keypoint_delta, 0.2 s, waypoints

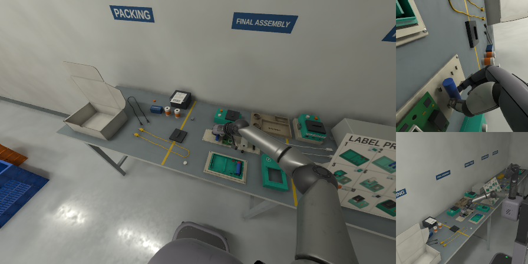R 113 591 470, 13 91 40, -95 0 31, 5, tips 13 26 104, 14 51 105, 6 37 58, -8 34 52. Base. Camera 620, 0 77 64, 100 0 0

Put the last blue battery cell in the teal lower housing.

R501452488499500501509500498t502516495i502485494m500500498r500500498 B500500500
